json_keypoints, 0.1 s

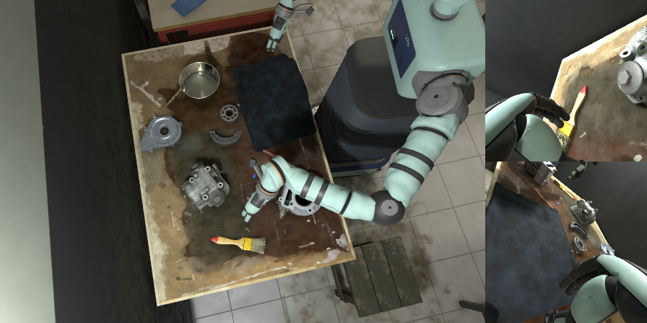R 433 -177 93, 0 0 -100, 62 79 0, 32, tips 13 18 104, 17 62 105, 4 63 105. L 584 415 111, -1 -1 -100, -63 -78 1, 59, tips 13 -3 104, 18 -75 105, 3 -75 105. Base. Camera 633 538 1145, -3 -26 -97, -100 10 1
{"right": {"points": [432.6, -177.9, 213.1, 416.7, -197.9, 92.9, 448.9, -157.0, 93.2], "thumb": [12.9, 17.8, 104.5], "index": [17.5, 62.4, 104.9], "middle": [3.7, 62.6, 105.1]}, "left": {"points": [585.0, 416.1, 230.6, 558.8, 384.6, 111.2, 608.3, 445.7, 110.0], "thumb": [12.6, -3.4, 104.2], "index": [17.8, -74.8, 105.3], "middle": [3.3, -74.5, 105.3]}, "base": [0.0, 0.0, 0.000]}

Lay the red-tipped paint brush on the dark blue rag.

{"right": {"points": [446.6, -179.7, 223.6, 430.3, -200.6, 103.5, 463.2, -158.0, 103.6], "thumb": [13.0, 16.0, 104.5], "index": [17.5, 62.5, 105.9], "middle": [3.6, 62.0, 105.2]}, "left": {"points": [595.1, 455.2, 215.7, 574.0, 421.0, 96.0, 613.3, 489.0, 95.4], "thumb": [12.5, -2.9, 104.3], "index": [17.8, -75.1, 105.3], "middle": [3.2, -74.3, 105.3]}, "base": [0.0, -0.1, 0.000]}
